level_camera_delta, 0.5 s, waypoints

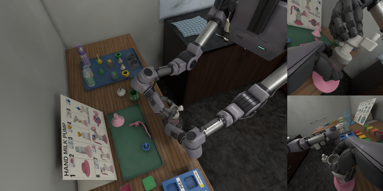R 104 743 473, 82 58 0, 1 -1 -100, 34, tips 16 22 124, 23 70 125, 5 71 125, -12 63 121, -32 66 109. L 110 849 479, 18 41 89, 98 0 -20, 50, tips 15 -12 124, 23 -77 125, 5 -78 126, -11 -40 66, -27 -38 59. Base. Camera 1733, -6 79 61, 100 7 0

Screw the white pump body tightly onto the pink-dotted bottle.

R501502502501545500485t505544481i498474491m500484494r500496498l497499500 L500502501499467499479t504452485i498524493m500524491r500500495l500500497 B500500500
